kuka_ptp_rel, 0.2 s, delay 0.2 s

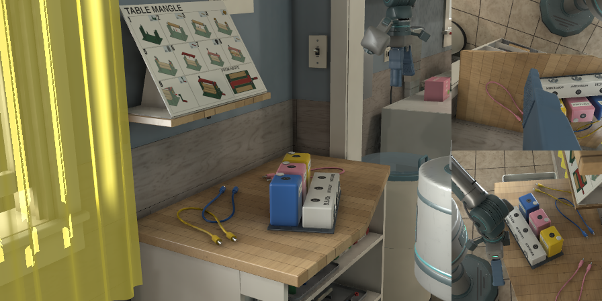R joints 43 9 115 0 56 -43, 350 -301 330, 0 0 -100, 0 100 0, 90. Torso joints 254. Base. Camera -259 1395 596, 57 -78 -25, -82 -58 -4

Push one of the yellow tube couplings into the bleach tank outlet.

PTP_REL {A1 -2.99, A2 -0.01, A3 1.29, A4 0.12, A5 -0.48, A6 -1.07}
GRIP(50.0)
